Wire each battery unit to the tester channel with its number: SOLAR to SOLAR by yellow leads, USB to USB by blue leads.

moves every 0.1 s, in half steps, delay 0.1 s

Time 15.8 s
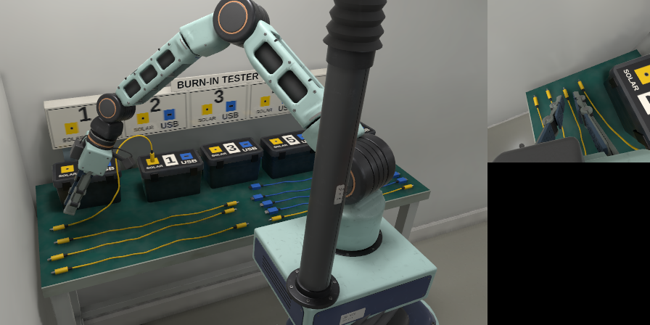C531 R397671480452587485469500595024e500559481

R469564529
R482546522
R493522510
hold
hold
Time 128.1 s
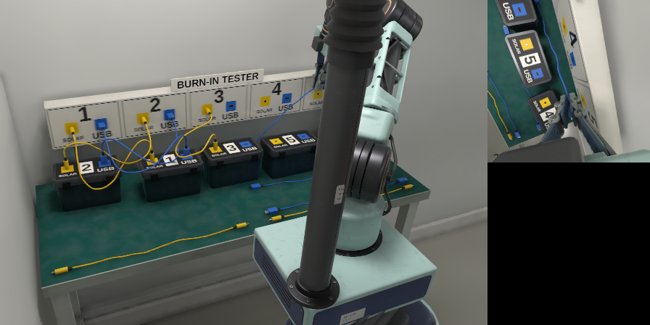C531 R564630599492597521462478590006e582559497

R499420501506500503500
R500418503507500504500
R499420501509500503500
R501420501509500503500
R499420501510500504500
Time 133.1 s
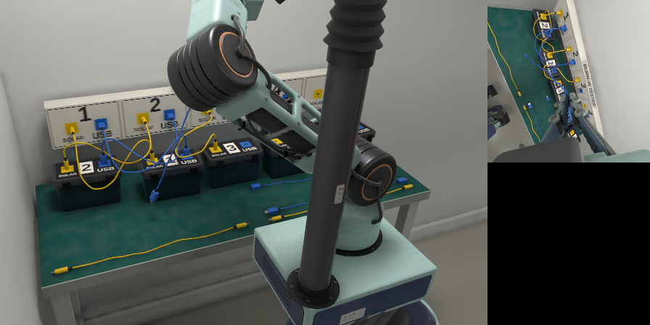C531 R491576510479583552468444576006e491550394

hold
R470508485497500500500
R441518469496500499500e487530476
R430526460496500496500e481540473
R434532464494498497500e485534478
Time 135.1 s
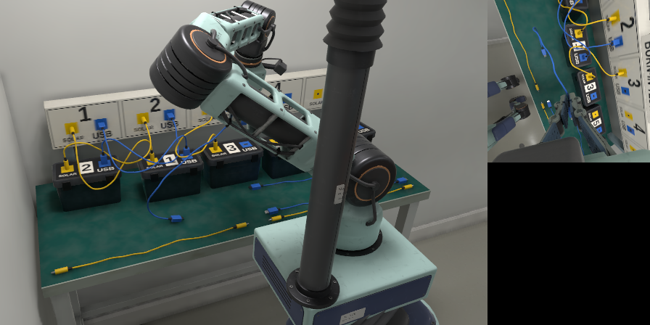C531 R500626512488595528463469587006e482555407

R554556522489502495500e496492571
R556556523489502495500e496496576
R554556524491500494500e500498578
R551554525491500494500e500504578
R553554523489500495500e500510581
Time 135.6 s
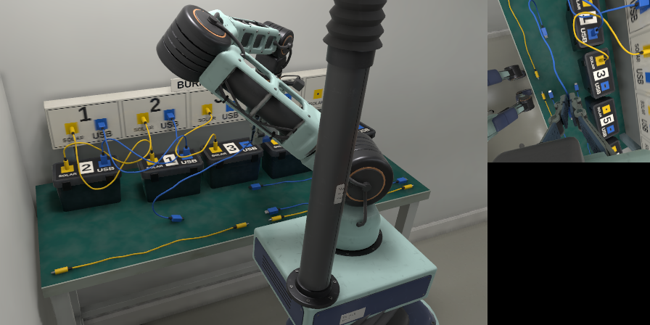C531 R514641519492598519462480590006e482553427

R553556523489500495500e503516583
R554556524489500495500e506520583
R553554523491500494500e507524579
R553554523493500496500e510528576
R553556523493500496500e513530576
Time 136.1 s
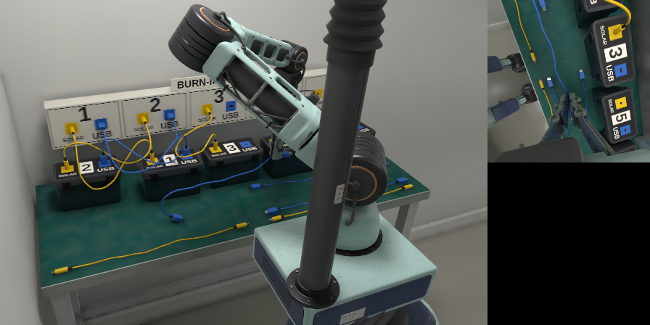C531 R527655525496600509461491592006e483557451

R553554523493500496500e515532573
R554556522494500497500e518536573
R553556523496500499500
R553556523497500497500
R553556523
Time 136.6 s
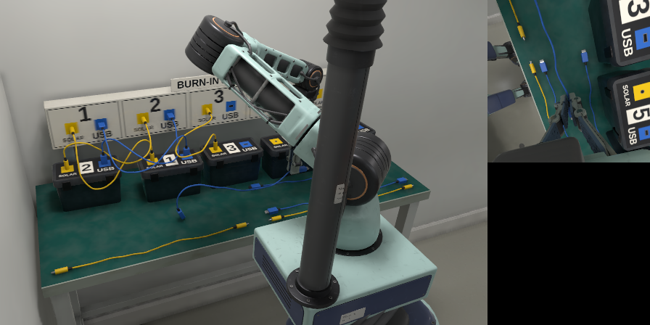C531 R543672532499600501461499592006e487566471

R553558523499500499500
R551558522
R546554519
R537548516
R526536511
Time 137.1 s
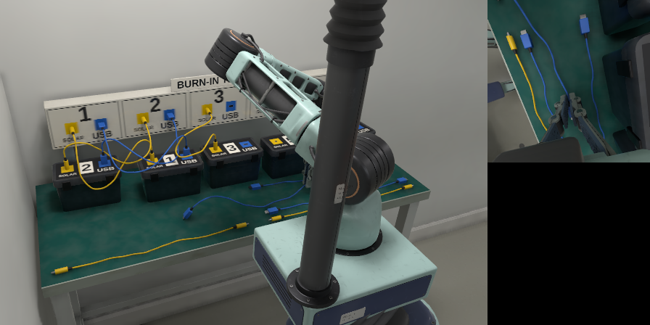C531 R556686537500600500461500592006e496577488

R513522507
R504508501
hold
hold
R500502500500500500513
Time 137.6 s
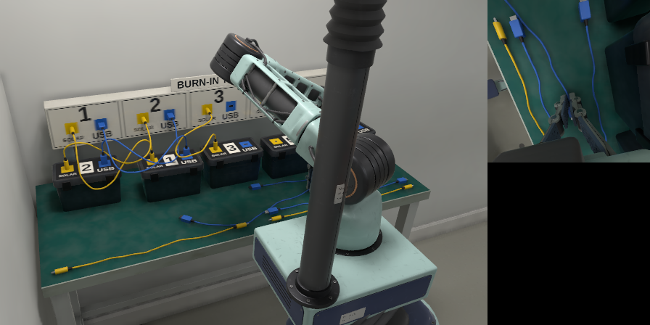C531 R559692539500600500461500592006e498580492

hold
R500500500
hold
R500482500
R500454500e493480485
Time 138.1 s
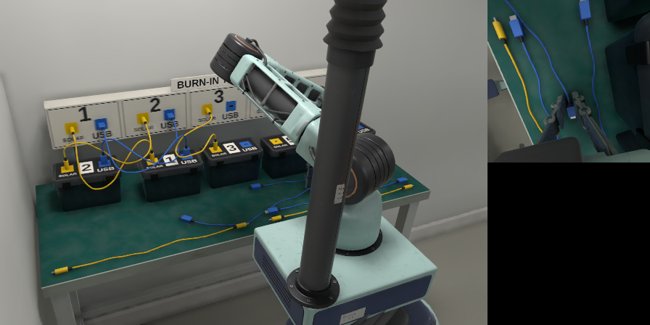C531 R559692539500600500461500592019e498580492

R504422499
R508400494
R515390490
R520386486e507442470
R525384483499500499511e508446472
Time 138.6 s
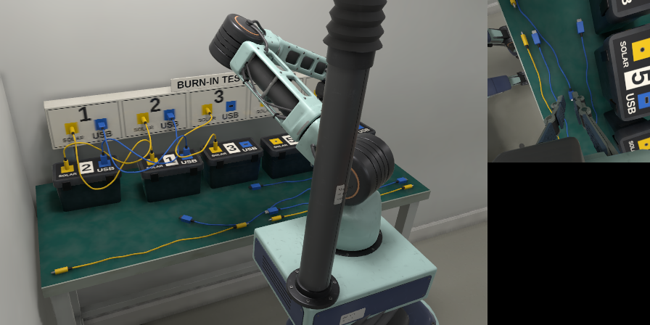C531 R561668538500600501461499592019e498569485

R528384480e512448473
R529396481e517454477
R525408483499500501500e522454477
R517438488e521462481
R508472494e514480491
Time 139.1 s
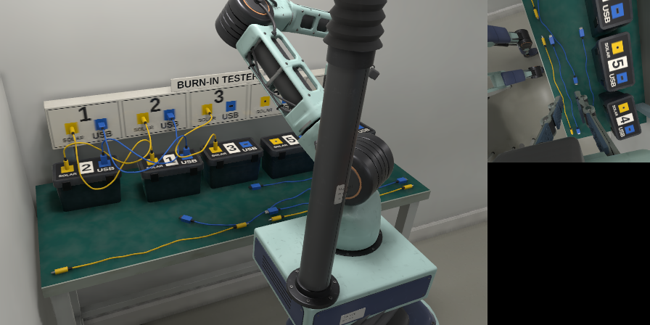C531 R568640533500600501461499592030e502554478

R503494500e504494499
hold
hold
R500500500
R500496500
R497490500500500497500
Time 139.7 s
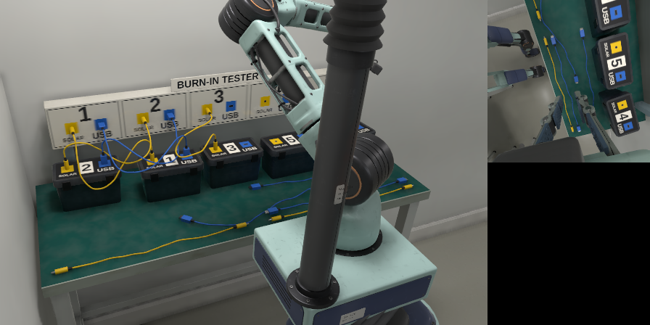C531 R569638532500600500461500592030e503552476

R496484501501498496500e494490483
R494478500503496494500e495484476
R494472500504496493500e492480470
R490466499504498493500e492478465
R489460500506496491500e495474459
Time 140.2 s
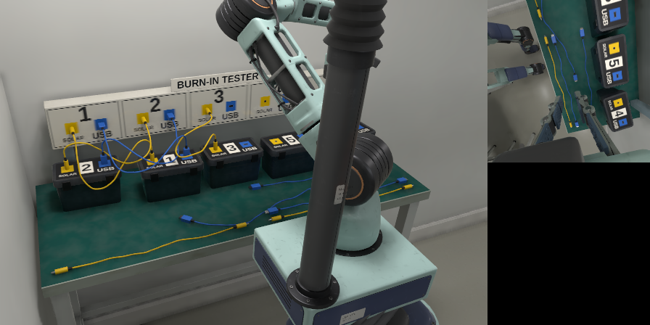C531 R568633532504600502459500591030e502549472

R490454499506496491500e496472452
R491448497505496489500e498470448
R493446499508496489500e500468445
R491442497508494489500e506464439
R496440496510494490500e512464436
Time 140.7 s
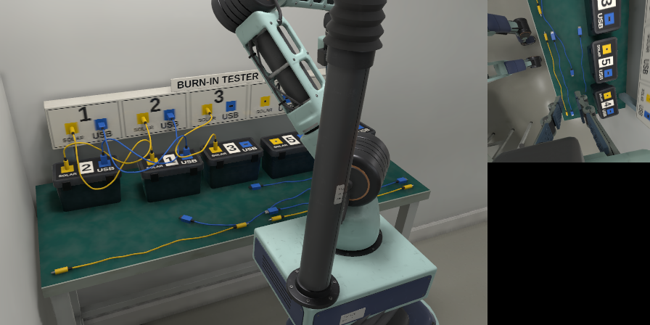C531 R565620532513599509456498590030e501541458

R497438497511494488500e519462435
R500438497513496490500e526462433
R503440497513496490500e533462434
R507444498511496491500e541464437
R511448503513496493500e550464443
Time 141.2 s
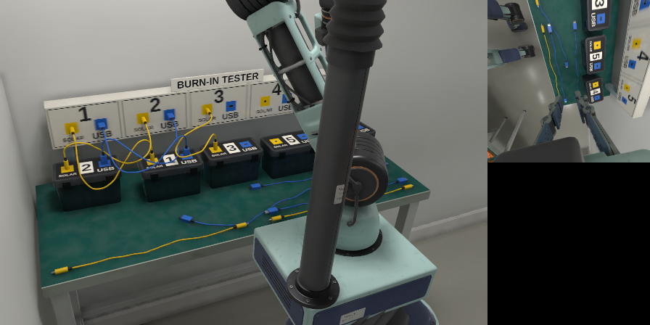C531 R565603531522595521451492587030e507531440

R520452502513498493500e558464445
R528462499511500491500e563468452
R541470501510504493500e570470462
R554480499508510494500e576472473
R568492499508514494500e579476484
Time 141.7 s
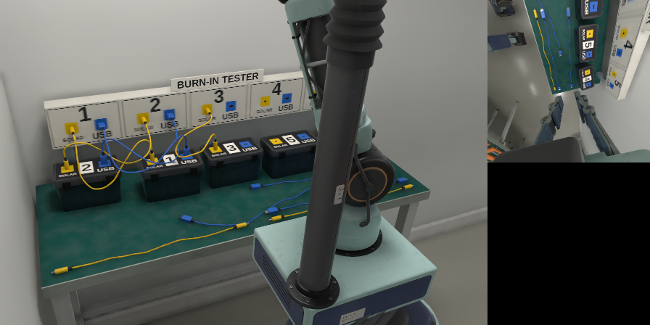C531 R571591531528591531450486585030e524521427

R579508499506518491500e581480494
R586522497503522491500e581486508
R590534498503524489500e580490518
R589546503501522487500e574494530
R581554508501518484500e566498541
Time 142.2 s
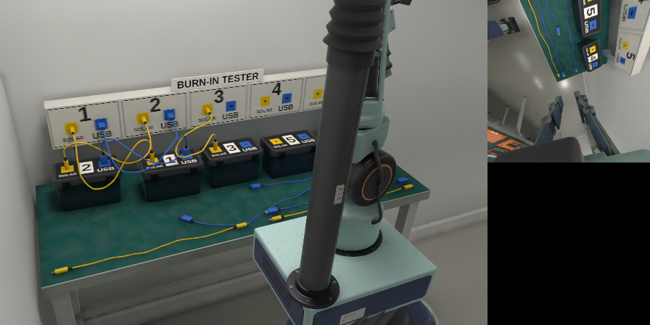C531 R593594531540587529465485592030e546517427

R575560514500516483500
R564564520501512482500
R554564524501508482500e538512562
R543568528501504479500e527516567
R530566532501500479500e517518569
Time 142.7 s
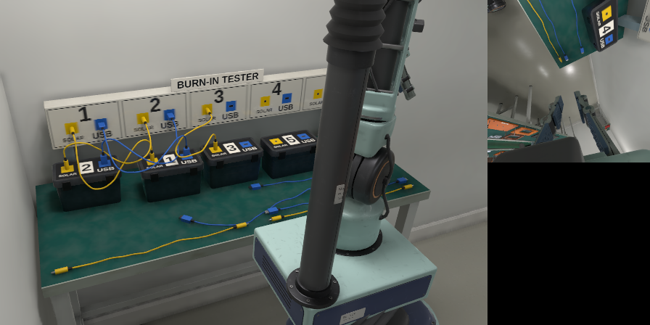C531 R612611536555580523475489596030e561518441

R522562532502496480500e510518568
R515560534501492482500e500520566
R508558532501490482500e491522564
R501554534503488483500e485524558
R495550531503486486500e481524554
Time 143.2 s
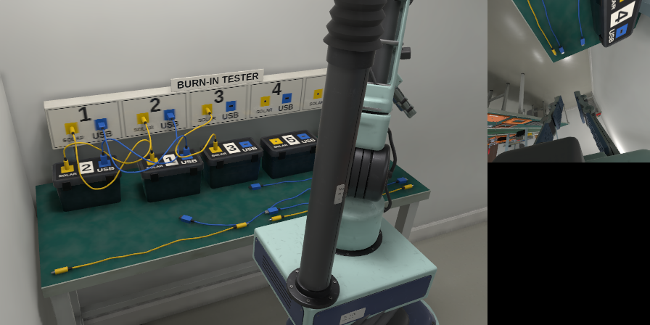C531 R618627544567570526471493595030e562523460

R491546530501484487500e475522551
R488542527501484487500e473522546
R485536524503486489500e471524542
R483532520501486490500e471522533
R485528519500486492500e472520529
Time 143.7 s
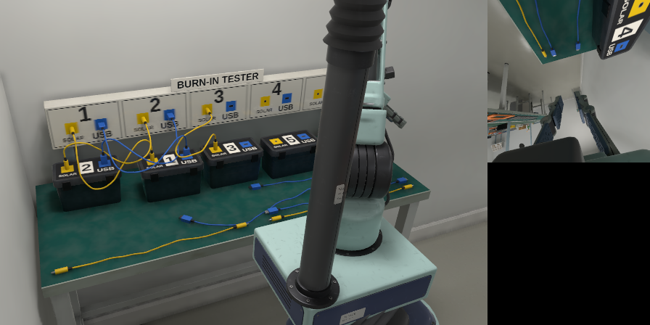C531 R615640553571559537456496590030e556530474

R485526516500488494500e474518525
R486520514499490496500e475514520
R487516510499490496500e479512516
R489512509500492497500e485510513
R492510506500494497500e489508509
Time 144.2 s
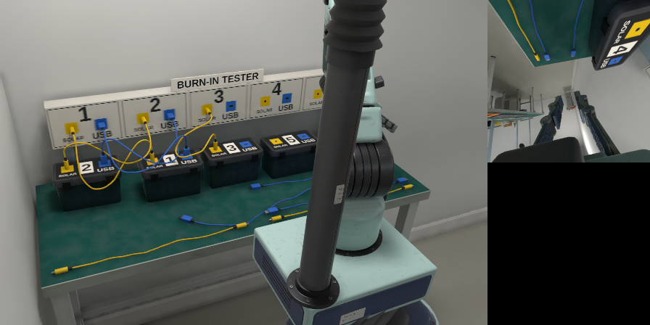C531 R611646557570556544447499585030e549535480

R497506503e493506504
Re496502501
hold
hold
R503528506507500490503
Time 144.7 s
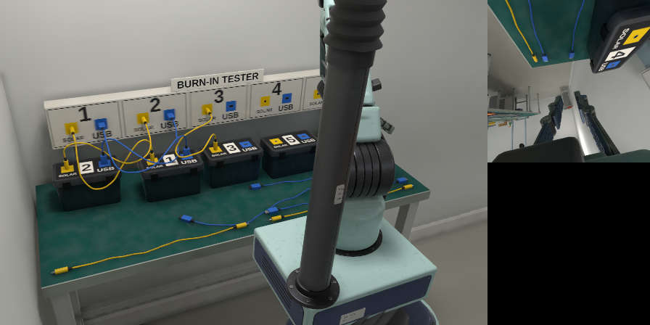C531 R610648558570554547444500583030e547536481

R507556513511500480500
R509580525517498477500
R513582529518498484500
R516584532507498513500
R516578535495500537500
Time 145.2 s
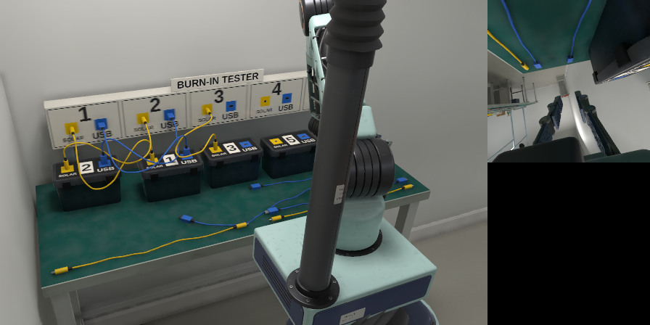C531 R612666564575540552444498583033e543554499

R516574535492500531500
R512578539
R509566534
R508546524
R503522511
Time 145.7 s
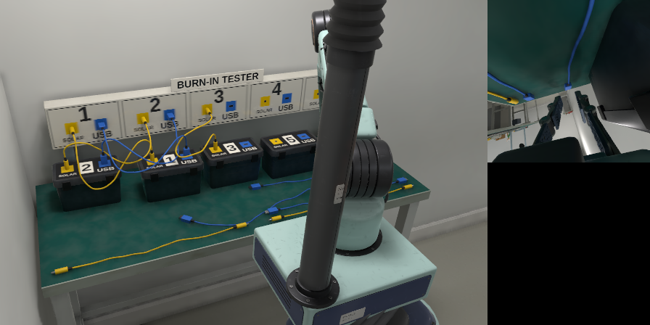C531 R616685573568554550445492583033e551566506

hold
R500500500
hold
hold
R507506504
